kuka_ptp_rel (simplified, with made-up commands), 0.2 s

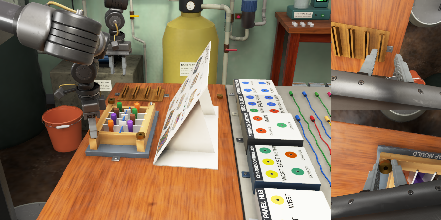R joints 78 22 -109 116 -73 -20 169, 388 -154 76, -1 0 -100, -24 97 0, 25. L joints 95 34 -125 118 -60 -10 -110, 428 254 121, 0 0 -100, -98 17 0, 38. Torso joints 829. Base. Camera 603 -1092 624, 1 89 -45, 100 -2 -2

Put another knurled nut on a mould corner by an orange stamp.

R: PTP_REL {A1 0.04, A2 -0.21, A3 -0.03, A4 -0.09, A5 -0.19, A6 0.10, A7 0.27}
R: GRIP(37.1)
